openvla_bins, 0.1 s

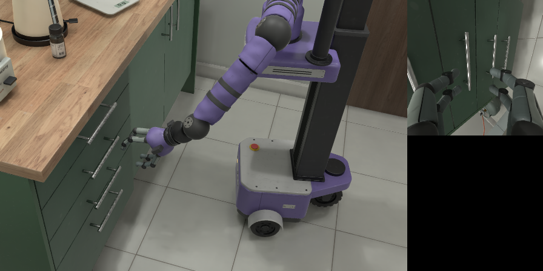R -215 51 1555, -78 30 55, 57 71 41, 55, tips 18 -36 147, 18 36 147, -18 35 146, -18 -35 146. Camera 1178, 6 -74 -67

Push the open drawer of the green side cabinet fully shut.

done
